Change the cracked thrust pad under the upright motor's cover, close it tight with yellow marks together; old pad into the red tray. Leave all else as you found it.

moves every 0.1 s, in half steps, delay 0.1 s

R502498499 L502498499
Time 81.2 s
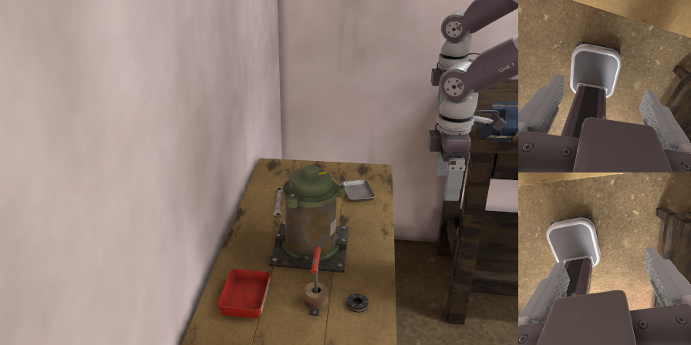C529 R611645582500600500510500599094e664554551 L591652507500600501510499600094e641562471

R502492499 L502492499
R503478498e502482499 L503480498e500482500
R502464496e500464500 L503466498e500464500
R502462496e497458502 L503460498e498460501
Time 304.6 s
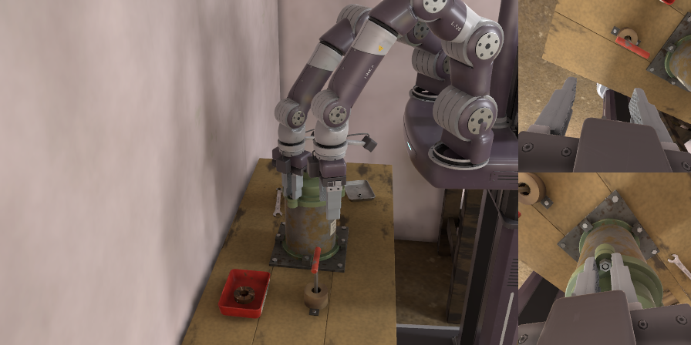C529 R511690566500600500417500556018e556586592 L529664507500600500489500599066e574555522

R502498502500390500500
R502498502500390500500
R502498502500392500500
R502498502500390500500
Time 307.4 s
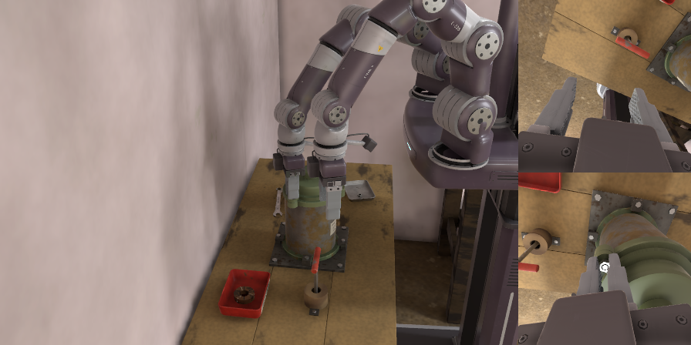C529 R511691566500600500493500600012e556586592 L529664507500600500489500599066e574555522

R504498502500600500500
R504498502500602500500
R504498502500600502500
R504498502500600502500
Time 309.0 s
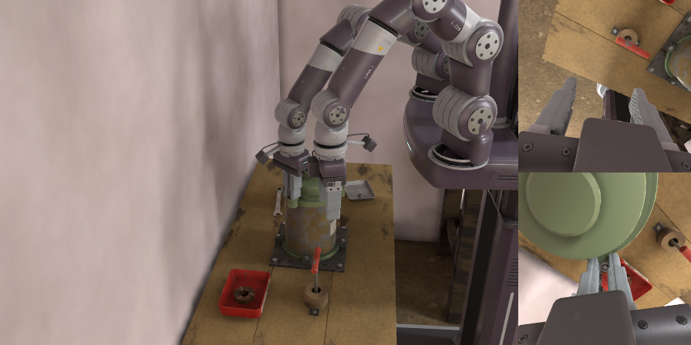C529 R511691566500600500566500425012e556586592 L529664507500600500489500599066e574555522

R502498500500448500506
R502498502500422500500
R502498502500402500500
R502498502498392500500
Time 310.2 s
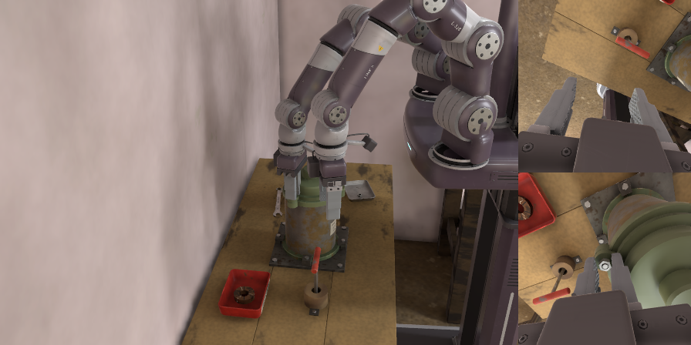C529 R511691566499600500528501596018e556586592 L529664507500600500489500599066e574555522

R502498502500392500500
R502500502500390500500
R502500502500390500500
R502498502500390500500
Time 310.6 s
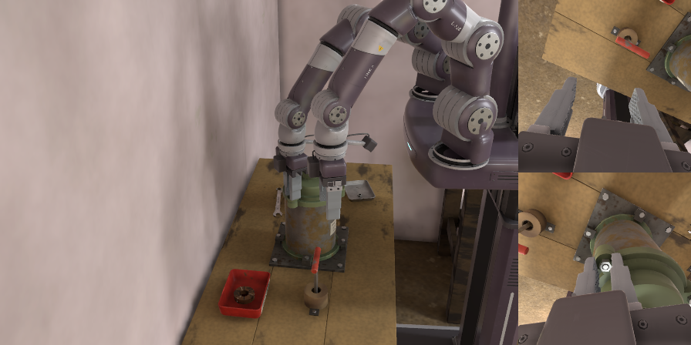C529 R511691566500600499448500585018e556586592 L529664507500600500489500599066e574555522

R502498502500390500500
R502498502500392500500
R502498502500392500500
R502498502500390502500
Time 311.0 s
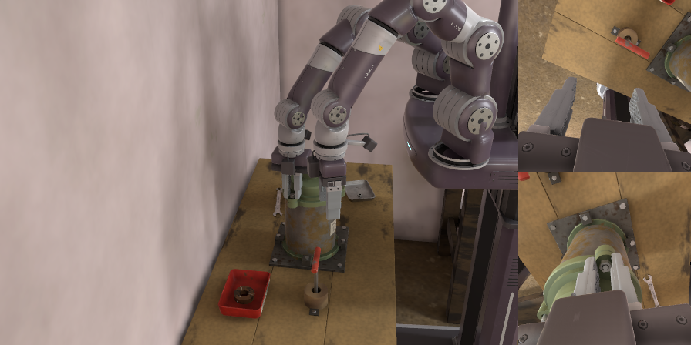C529 R511691566500600500402500518018e556587592 L529664507500600500489500599066e574555522

R502498502500390502500
R502498502500392500500
R502498502500392500500
R502498502500390500500
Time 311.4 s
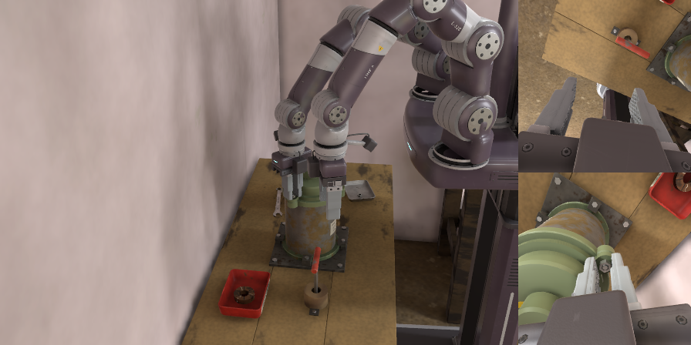C529 R511691566500600500421500439018e556587592 L529664507500600500489500599066e574555522

R502498502500398500500
R502498502500436500500
hold
hold
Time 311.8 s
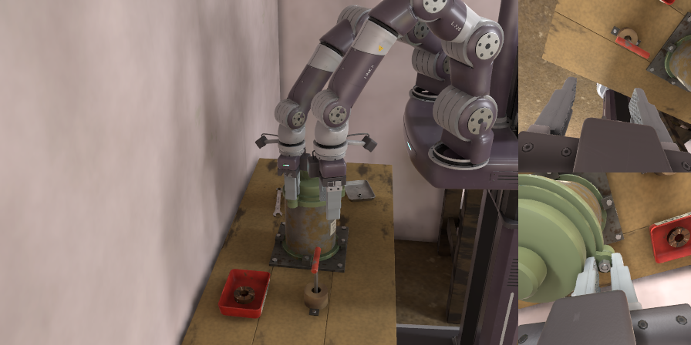C529 R511691566500600500469500405018e556587592 L529664507500600500489500599066e574555522

hold
R502498502500524500482
R502498502500550500500
R502498502500576500500
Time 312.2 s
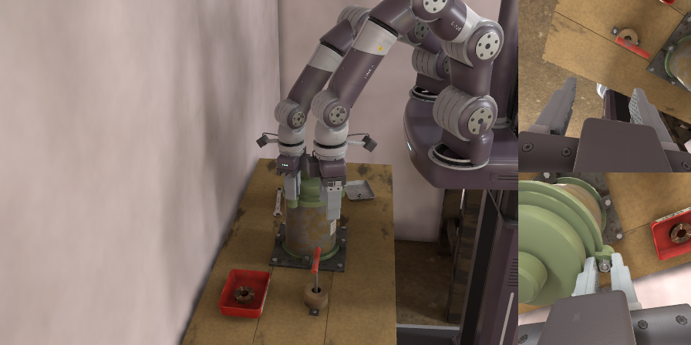C529 R511691566500600500457500410013e556587592 L529664507500600500489500599066e574555522

R502498502500598502500
R502498502500608502500
R502498502500610500500
R502498502500610500500
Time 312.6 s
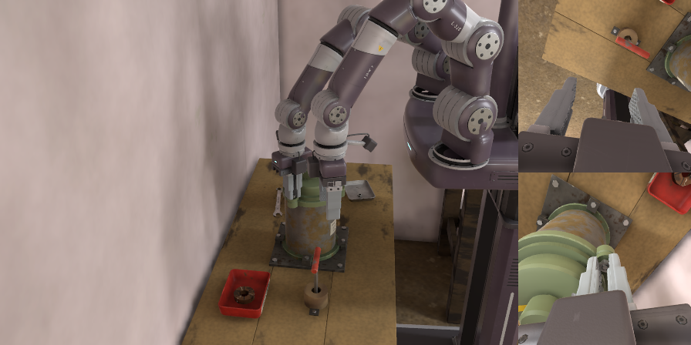C529 R511691566499600500407500463012e556586592 L529664507500600500489500599066e574555522

R504498502500608500500
R504498502500610500500
R504498502500610500500
R504498502500608500500
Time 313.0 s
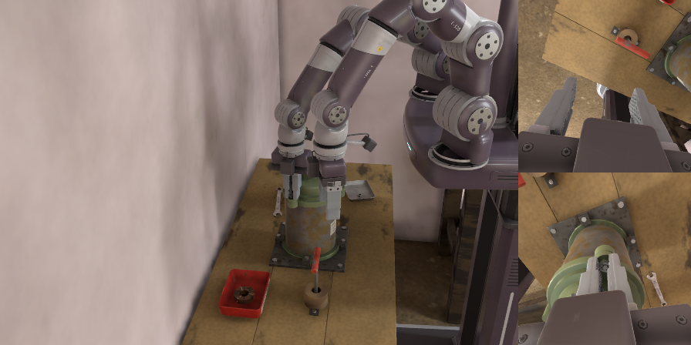C529 R511691566500600500410500544012e556587592 L529664507500600500489500599066e574555522

R504498502500610500500
R504498502498610500500
R504498502498608500500
R504498502500608500500
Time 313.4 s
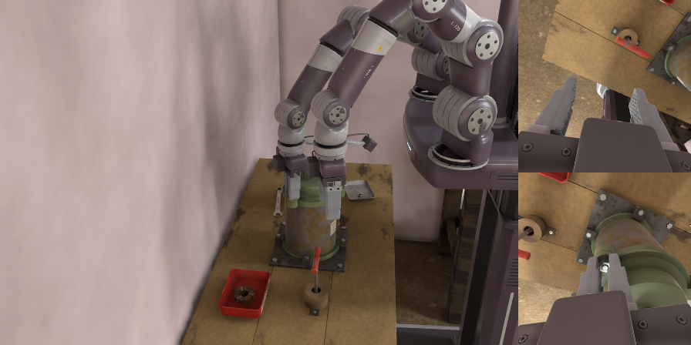C529 R511691566499600500473500596012e556587592 L529664507500600500489500599066e574555522

R504498502500608500500
R504498502500608500500
R504498502500610500500
R504498502500610500500
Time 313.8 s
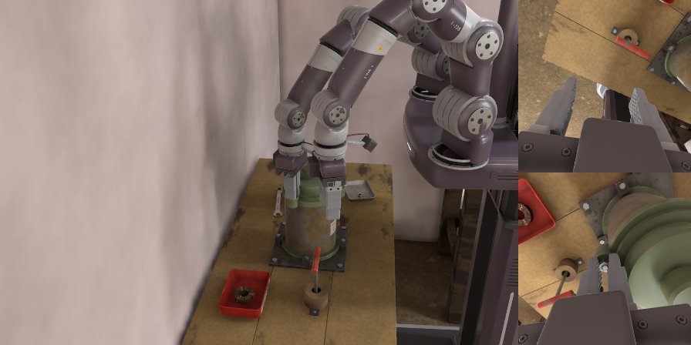C529 R511691566500600500553500585012e556587592 L529664507500600500489500599066e574555522

R504498502500608500500
R504498500500608500500
R504498500500608500500
R504498500498610500500
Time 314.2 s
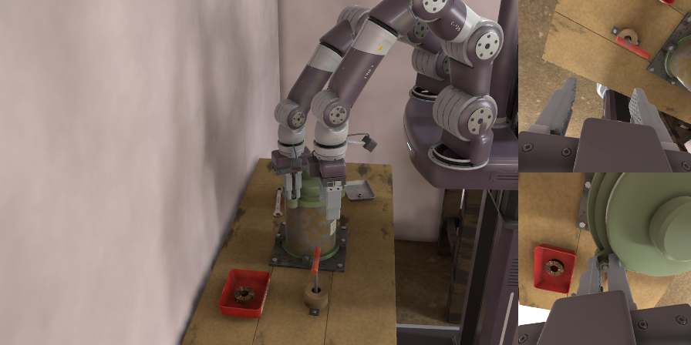C529 R511691566500600500598500518012e556587592 L529664507500600500489500599066e574555522

R504498500498610500500
R504498500500610500500
R504498500500602500500
R504498500500562500500
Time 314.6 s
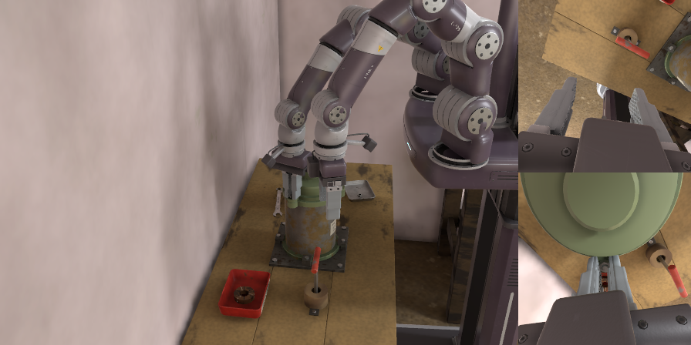C529 R511691566500600500579500439012e556587592 L529664507500600500489500599066e574555522

R502498502500520500500
hold
hold
R504470502500498500510
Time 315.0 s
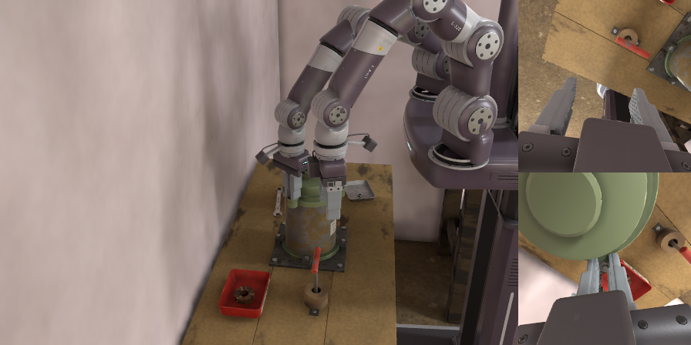C529 R511691566500600500567500425012e556587592 L529664507500600500489500599066e574555522

R506442505500492500506
R515418517498472502500
R527424536500448500500
R534424547500428500500
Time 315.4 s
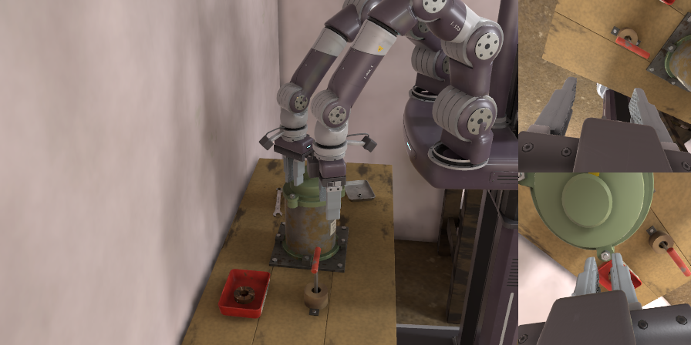C529 R513679569499600499577500436018e560579595 L529664507500600500489500599066e574555522

R539424553500414498500
R541432559502408498500
R543442561502406498500
R545464560502406498500
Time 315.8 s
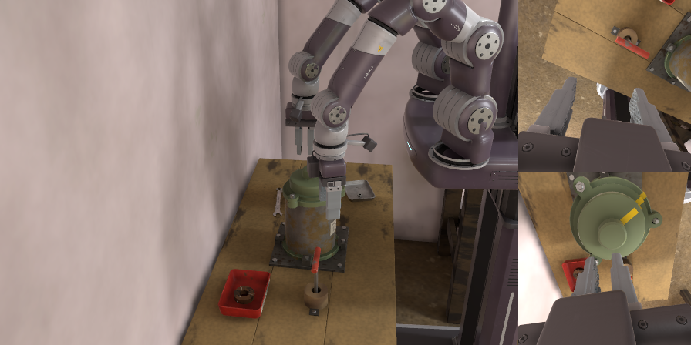C529 R521664580499600499600501496018e570564603 L529664507500600500489500599066e574555522

R545488560502406500500
R543512561502406500500
R544532563502406498500
R545550560500408498500
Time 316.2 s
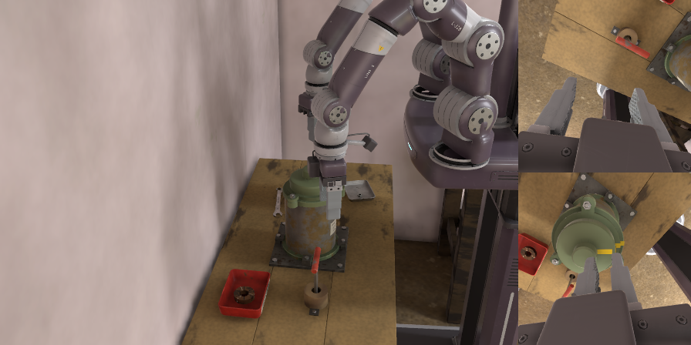C529 R531663593499600500578501563018e577557611 L529664507500600500489500599066e574555522

R545564560500408500500
R545570560502408500500
R545572560502408500500
R545574558500412500500
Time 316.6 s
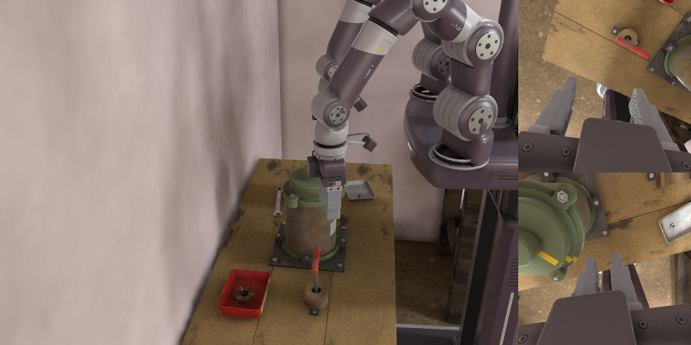C529 R540678606500600500519500598018e576560615 L529664507500600500489500599066e574555522

R543574559500420500500
R543572559500448500500
R543572559502472502500
R543572559502464502500
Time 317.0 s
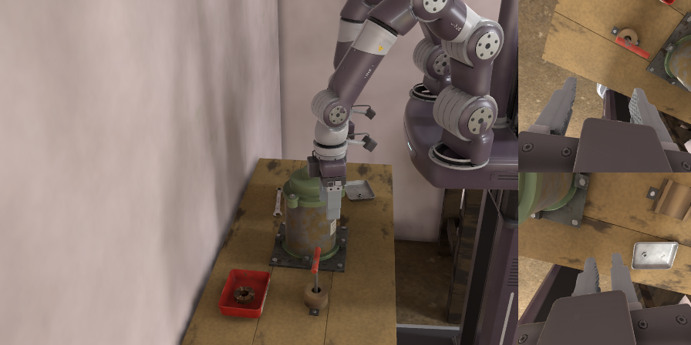C529 R549695619500600499471501596018e568569621 L529664507500600500489500599066e574555522

R545574556500444500500
R543572557500426500500
R541572559500414502500
R541570559500412502500
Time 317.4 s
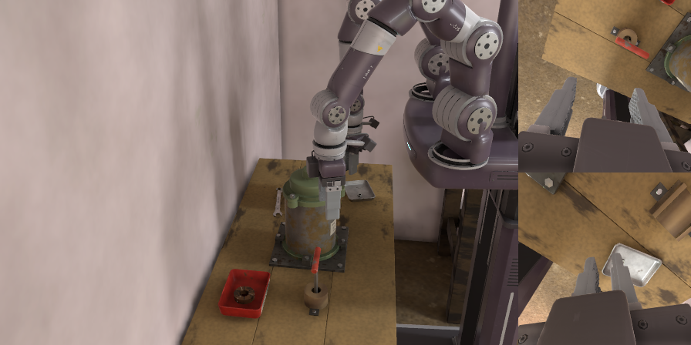C529 R558712632500600500430500572018e565583630 L529664507500600500489500599066e574555522

R539570557502412502500
R535566553502416502500
R530556548502426502500
R525544538502442500500e418546577 Le498500500
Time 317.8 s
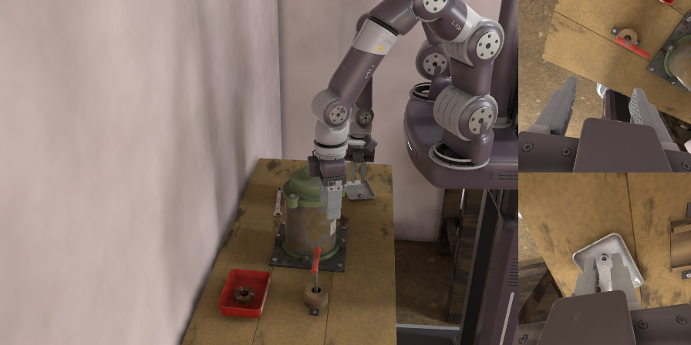C529 R567728644500600499401500515018e574599641 L529664507500600500489500599066e574555522

R519532529504460502500
R515532537510470499500
R512516517506488497500
hold
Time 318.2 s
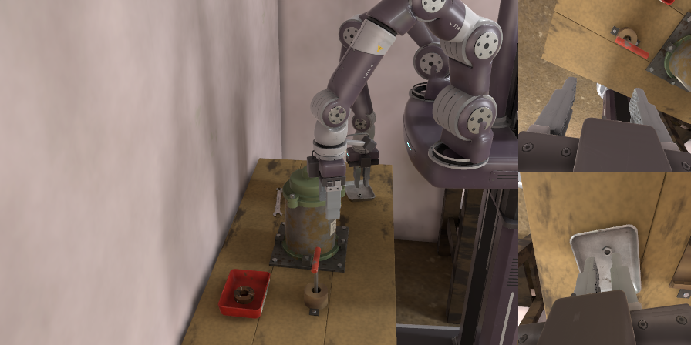C529 R570734650500600499401500490018e565607653 L529664507500600500489500599066e573555522

hold
hold
R498500500
hold
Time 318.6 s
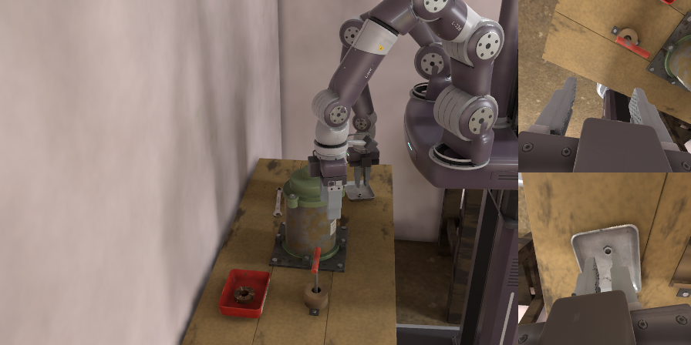C529 R571734649500600500401500490018e565607653 L529664507500600500489500599066e574555522

hold
hold
hold
R502500498
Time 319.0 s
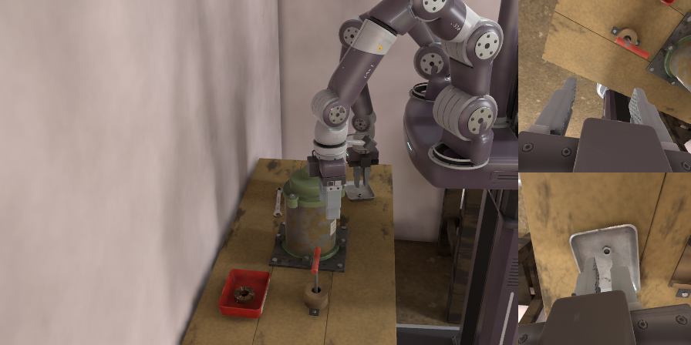C529 R570734649500600500401500490018e564607653 L529664507500600500489500599066e574555522

hold
hold
hold
R500518500500500500504
R498536500
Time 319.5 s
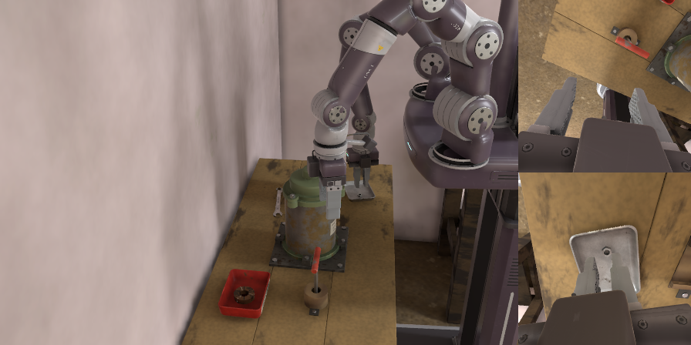C529 R570734649500600500401500490018e564607652 L529664507500600500489500599066e574555522

R498534502
R498524502500498502500
R500520500
R502516498
